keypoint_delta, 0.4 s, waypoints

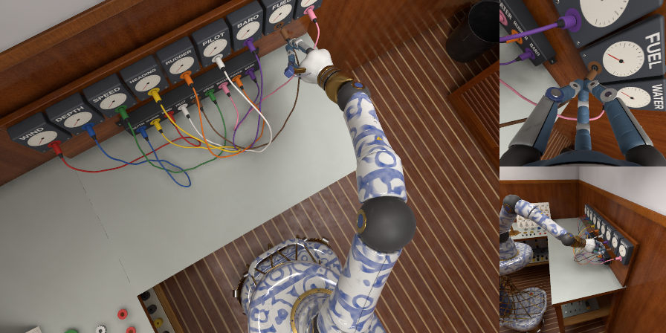R 110 936 491, -49 46 74, 59 -46 67, 0, tips 0 -6 149, 4 4 149, -7 5 149. Base. Camera 2018, 0 98 18, 100 0 0

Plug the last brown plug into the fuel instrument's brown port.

R500499502499502497499502498t500511495i489492494m510493494 B500500500
